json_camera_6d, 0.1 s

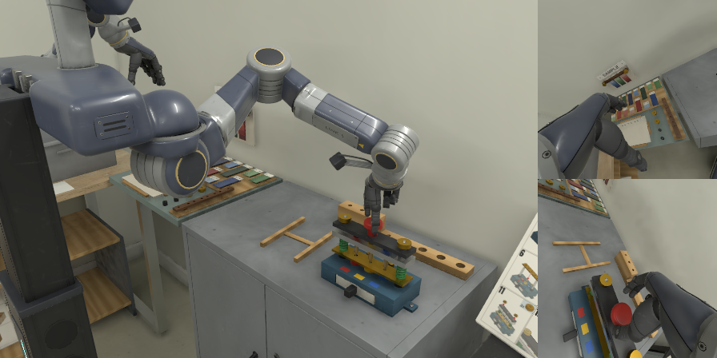R 232 88 993, 2 92 40, 12 -40 91, 61, tips 15 6 124, 24 82 126, 7 81 125, -10 40 66, -22 39 59. L -346 -264 1254, 2 92 40, -54 34 -77, 96, tips 15 12 123, 21 -106 124, 4 -106 125, -13 -107 122, -28 -104 102. Base. Camera 1555, -2 -92 -40
{"right": {"position": [0.232, 0.088, 0.993], "rotation": [-0.992, -0.029, 0.123, 0.125, -0.399, 0.909], "gripper": 0.061, "thumb": [0.015, 0.006, 0.124], "index": [0.024, 0.082, 0.126], "middle": [0.007, 0.081, 0.125], "ring": [-0.010, 0.040, 0.066], "little": [-0.022, 0.039, 0.059]}, "left": {"position": [-0.346, -0.264, 1.254], "rotation": [0.838, 0.197, -0.508, -0.544, 0.343, -0.765], "gripper": 0.096, "thumb": [0.015, 0.012, 0.123], "index": [0.021, -0.106, 0.124], "middle": [0.004, -0.106, 0.125], "ring": [-0.013, -0.107, 0.122], "little": [-0.028, -0.104, 0.102]}, "base": [0.000, 0.000, 0.000]}

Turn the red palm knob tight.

{"right": {"position": [0.221, 0.085, 1.001], "rotation": [-0.992, -0.032, 0.122, 0.125, -0.397, 0.909], "gripper": 0.056, "thumb": [0.020, 0.011, 0.124], "index": [0.024, 0.082, 0.125], "middle": [0.006, 0.081, 0.125], "ring": [-0.010, 0.040, 0.065], "little": [-0.021, 0.039, 0.059]}, "left": {"position": [-0.346, -0.265, 1.255], "rotation": [0.838, 0.196, -0.509, -0.545, 0.343, -0.765], "gripper": 0.096, "thumb": [0.015, 0.012, 0.123], "index": [0.021, -0.106, 0.124], "middle": [0.004, -0.106, 0.125], "ring": [-0.013, -0.107, 0.122], "little": [-0.028, -0.104, 0.102]}, "base": [0.000, 0.000, 0.000]}
